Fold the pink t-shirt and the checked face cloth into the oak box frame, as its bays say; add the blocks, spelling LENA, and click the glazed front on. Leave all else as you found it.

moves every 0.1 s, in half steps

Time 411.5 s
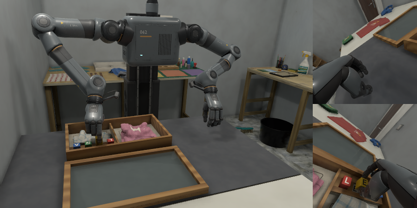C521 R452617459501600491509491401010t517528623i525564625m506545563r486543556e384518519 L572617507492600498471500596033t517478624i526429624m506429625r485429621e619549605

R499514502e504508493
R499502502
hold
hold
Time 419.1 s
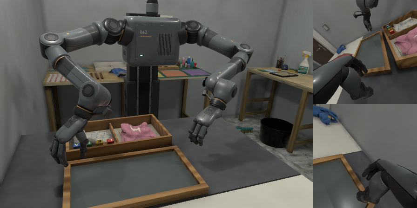C521 R442610413506600498425503434044t517516624i526576625m506577625r485577621e400534498 L552613458491600501571506570044t517484624i526423624m506423625r485423621e615541551

R493516463499528498500 L473512454500532500500
R493518465501528498500 L473512454498532499500
R495518465501528498500 L473514454498532501500
R496520468499528498500 L472516456499532502500
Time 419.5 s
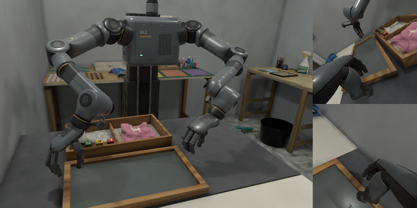C521 R441614406507600497413505452044t517516624i526576625m506577625r485577621e408540493 L546616448490599503586507551044t517484624i526423624m506423625r485423621e604545538

R497520470499526498500 L474516458500530500500
R496518474501524498500 L477516463498528499500
R497514481501518498500 L482512473498522499500
R499510487499512498500 L488508482498514499500
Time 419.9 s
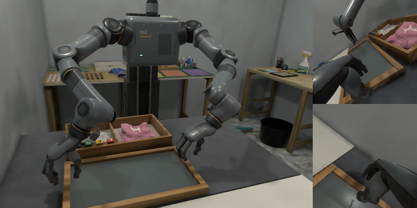C521 R440618400509600496406507466044t517516624i526576625m506577625r485577621e417544489 L541619441491599505594507534044t517484624i526423624m506423625r485423621e589547527

R499504496 L494504492
R500500500500502500500 L499500498
L502500501500500500500
hold
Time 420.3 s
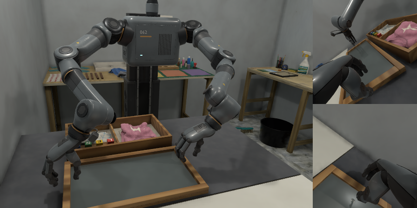C521 R440618400509599496406507468044t517516624i526576625m506577625r485577621e418545489 L541620440491599504594507532044t517484624i526423624m506423625r485423621e586547525

hold
R500502500t500503500i500497500m500497500r500497500 Lt500495500i500502500m500503500r500503500
R500504500499500498500t500505500i500495500m500495500r500495500 L502502501499500502500i500505500m500505500r500505500
R500506500499500496500 L502504499499500504500i500501500m500501499
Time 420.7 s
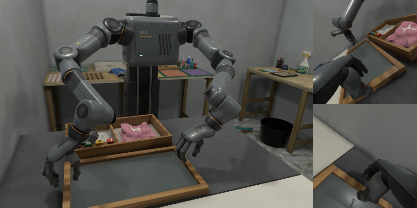C521 R440619400510599495406508468037t517519624i526573625m506573625r485574621e418545489 L541620440490599504594508532037t517480624i526426624m506427625r485426621e585547525

R498508499500500494500m500499500 L502506499500500506500t500489498i500505499m500503499
R498512501500500494500m500499500 L502508499500500506500t500498500i500501500m500501500
R498514501500500494500e496498501 L502510499500500506500t500493499i500504500m500503500
R500514500500500494500 L502510501500500506500t500505501i500500501m500500501
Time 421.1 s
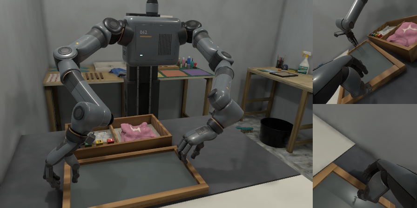C521 R440621400515599495406512468034t517521624i526572625m506572625r485572621e417546489 L541622440485599505594513532029t517474623i526429624m506428624r485428621e583549525

R500514500500500494500 L502512501500500506500
R499518502500500494500 L502514501500500506500
R500518500 L500516500t500502500
R500516500 L498516501
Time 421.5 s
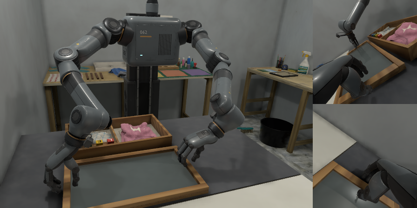C521 R440625400518598495407516468034t517521624i526572625m506572625r485572621e418547490 L541625440482598505593516532034t517479624i526428625m506428625r485428621e580550524

R500514500 L500516500
R498512501 L502514501
R499510502 L500508500
L500504500
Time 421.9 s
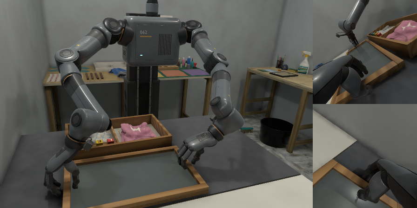C521 R440627400518598495407515468034t517521624i526572625m506572625r485572621e418548490 L541627440482598505593516532034t517479624i526428625m506428625r485428621e577551523

hold
hold
L500502500
L500504500
L500504500
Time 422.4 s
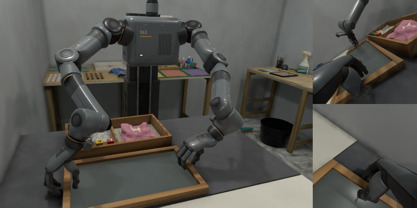C521 R440627400518598495407515468034t517521624i526572625m506572625r485572621e418548490 L541628440482598505593516532034t517479624i526428625m506428625r485428621e576551523

R500500500 L500504500
hold
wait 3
Rt500501500
R502502501 L502498501
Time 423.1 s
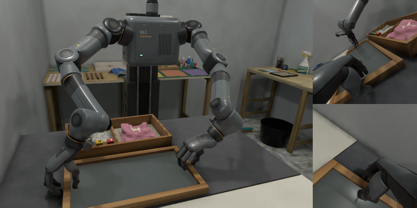C521 R440627400518598495407515468034t517521624i526572625m506572625r485572621e418548490 L541628440482598505593516532034t517479624i526428625m506428625r485428621e576551523

hold
hold
hold
Rt500503500i500497500m500497500r500497500 Lt500497500i500504500m500504500r500503500
Rt500505500i499495500m500495500r500495500 Lt500494500i499506500m500506500r500505500
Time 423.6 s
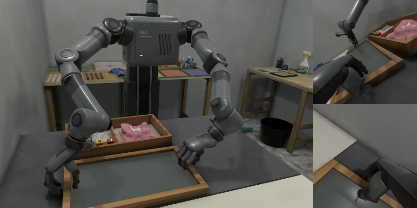C521 R440627400518598495407515468032t517522624i526571625m506571625r485572621e419548490 L542628440482598505593516532033t517478624i526429625m506428625r485428621e576551523

Ri499494500m500495500r500495500 Li499506500m500506500r500505500
Rt500505500i499494500m500495500r500495500 Lt500495500i499506500m500506500r500505500
Rt500506500i499494500m500495500r500495500 Lt500496500i499506500m500506500r500505500
Ri500499500m500495500r500495500 Lt500496500i500501500m500502500r500505500
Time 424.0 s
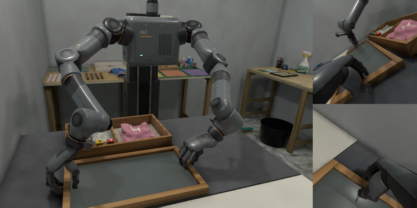C521 R440627400518598495407516468025t516524624i525565625m506565625r486565621e419548490 L542628440482598505593516532020t517472624i525435625m506435625r486435621e576551523

Rt500507499m500500499r500495500 Lt500495500i500500499m500500499r500505500
Rt500509499m500501499r500497500 L502502499t500494498i500506498m500503498r500501500
Rr500500499 Lt501485495i499512497m500507498r500503499
R502504501t501508499r500500499 L502502501t502476491i499517495m500510497r500506498
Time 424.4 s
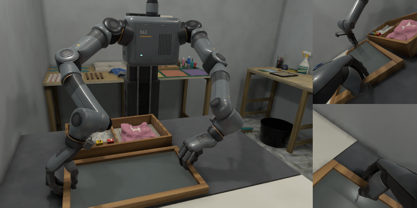C521 R440627400518598495407516468022t516527624i525565625m506565624r486564622e418548490 L541628440482598505593516532017t517470624i525437625m506436625r486436622e576551523

Rt501508499 Lt503474490i499517494
Rt501508499 Lt503474490i499517494m500509496
Rt501508499r500499500
Rt501508499
Rt501509499
Rt501509499
Rt501510499
Rt501510498i500495499
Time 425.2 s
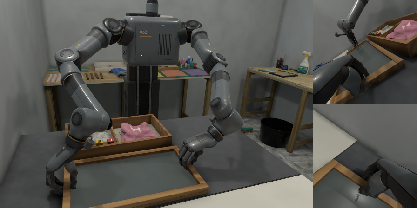C521 R441627400519598495407516468020t516530625i525566625m506566624r486565622e418548490 L541628440482598505593516532015t517469623i525438625m506437625r486437621e576551523

Rt502520493i499489497m500496499r500497499
Rt504529488i499484495m500493498r500495498
Rt504532487i499483494m500492497r500494498
Rm500492497
R498506501r500495499 L502502499
hold
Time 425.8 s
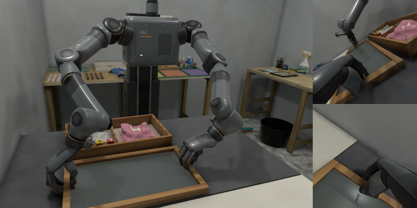C521 R441627400519598495407516468016t516532624i525564625m506565624r486565621e418548490 L541628440482598505593516532015t517469623i525438625m506437625r486437621e576551523

hold
R498500501 L502496499
R499494502 L502490501500500500500
R500490500 L502486501
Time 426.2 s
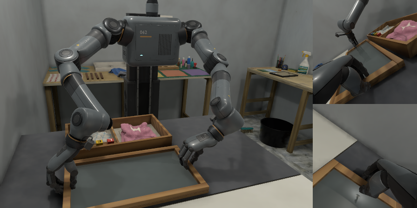C521 R441626400518598495407516468016t516532624i525564625m506565624r486565621e418548490 L542627440482598505593516532015t516469623i525438625m506437625r486437621e577551524

R500484500 L502484501
R500480500 L502484501
R500482500 L502484501
R498484499 L499484502e516490500
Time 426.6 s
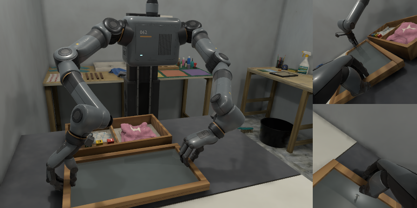C521 R441623400518598495407516468016t516532624i525564625m506565624r486565621e417547490 L542624440482598505593516532015t516469623i525438625m506437625r486437621e579550524

R500486500 L499486502t504474490m500509497
R500488500
hold
L500496500
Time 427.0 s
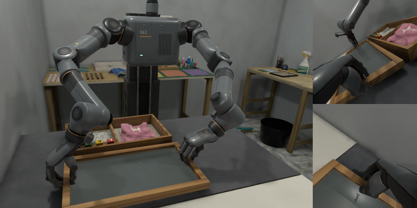C521 R441622400518598495407516468016t516532624i525564625m506565624r486565621e417546490 L542623440482598505593516532015t517469623i525438625m506437625r486437621e581549524

hold
L502494501
R499486502 L502486501
R499474502 L502474501
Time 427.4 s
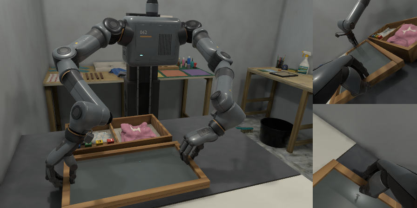C521 R441620400518598495407516468016t516532624i525564625m506565624r486565622e416545490 L542622440482598505593516532015t517469623i525438625m506437625r486437621e582549524

R499460502 L501460502
R499452502t505530487r500494498 L499452504
R498446508e482472499 L498448508
R494448515502500501500e476470504 L496450515
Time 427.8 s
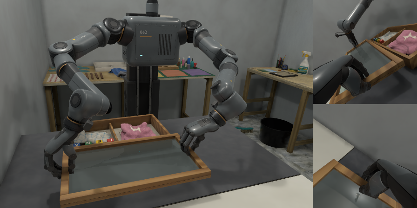C521 R441611401518598495407515468016t516533624i525564625m506565624r486565621e413541490 L541612441482598505593516532015t517470623i525438625m506437625r486437621e588546526

R488460530e468476512 L490460530
R484474543e459478522 L486474546502498501500
R483486549 L484484554
R481492549 L482492553
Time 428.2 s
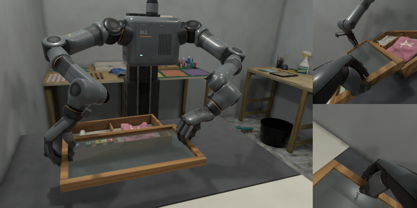C521 R438606410518598495407516468016t516532624i525564625m506565624r486565621e405536495 L538607450482598505593515533015t517470623i525438625m506437625r486437621e599545533

R481496549502500501500 L482498553
R481498549 L482498553e534494530
R480498553502498501500 L481498555e532492529
R479498555 L481496557e529494530
